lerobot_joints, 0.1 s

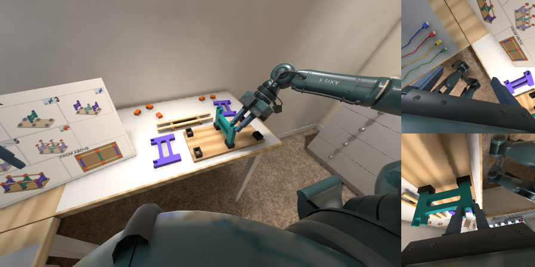R joints 106 76 -109 104 -51 69 109, 417 -276 121, 1 62 -78, -100 1 -1, 27. L joints 134 74 -107 125 -65 103 -82, 319 300 226, 0 0 -100, 71 -71 0, 110. Torso joints 312. Base. Head -20 44. Camera 107 -27 444, 68 -24 -70, -33 -94 0
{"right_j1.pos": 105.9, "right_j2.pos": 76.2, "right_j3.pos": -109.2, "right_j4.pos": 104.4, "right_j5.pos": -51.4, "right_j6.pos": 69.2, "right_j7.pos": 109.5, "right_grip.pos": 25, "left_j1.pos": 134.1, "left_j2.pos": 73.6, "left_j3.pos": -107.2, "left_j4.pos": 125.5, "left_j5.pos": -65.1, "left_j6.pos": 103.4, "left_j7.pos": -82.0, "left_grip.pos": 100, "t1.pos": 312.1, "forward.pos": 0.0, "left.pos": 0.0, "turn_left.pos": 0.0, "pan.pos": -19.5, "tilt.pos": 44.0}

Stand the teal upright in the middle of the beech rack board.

{"right_j1.pos": 104.5, "right_j2.pos": 76.3, "right_j3.pos": -109.1, "right_j4.pos": 104.5, "right_j5.pos": -51.8, "right_j6.pos": 68.1, "right_j7.pos": 108.8, "right_grip.pos": 0, "left_j1.pos": 134.0, "left_j2.pos": 73.7, "left_j3.pos": -107.2, "left_j4.pos": 125.5, "left_j5.pos": -65.2, "left_j6.pos": 103.4, "left_j7.pos": -82.0, "left_grip.pos": 100, "t1.pos": 312.7, "forward.pos": 0.0, "left.pos": 0.0, "turn_left.pos": 0.0, "pan.pos": -19.5, "tilt.pos": 44.0}
